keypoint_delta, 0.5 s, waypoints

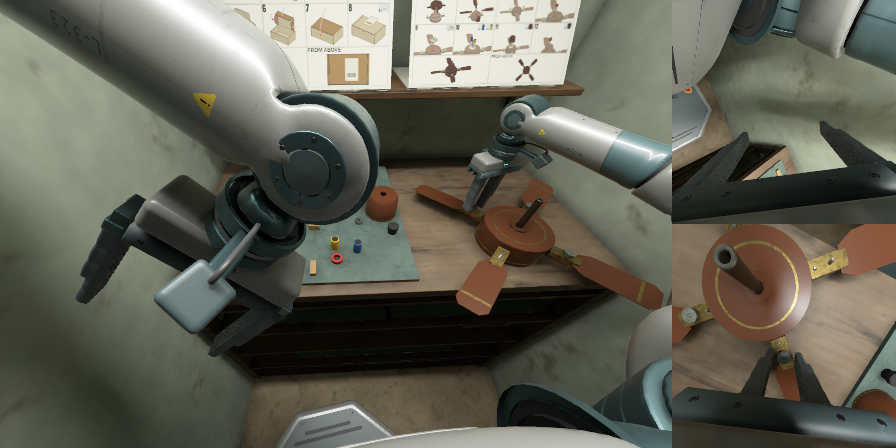R 403 483 530, 0 100 0, -95 0 -31, 38. L -190 266 108, -70 70 -12, -71 -68 16, 128. Base. Camera 556, 0 73 68, 100 0 0

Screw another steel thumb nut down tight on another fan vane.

R500500500464499489536499512 L500500500 B500500500
